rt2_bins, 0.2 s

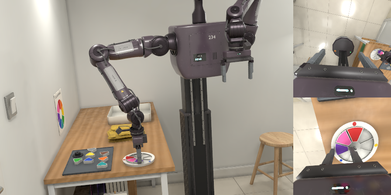R 226 -392 34, 0 0 -100, -99 11 0, 51. L 372 55 402, 0 0 -100, 0 -100 0, 110. Base. Camera 1740 -552 678, -96 14 -22, 16 98 -8

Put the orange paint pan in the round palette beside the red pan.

0 126 124 144 128 128 123 136 128 128 128 128 128 128 0 128 128 128
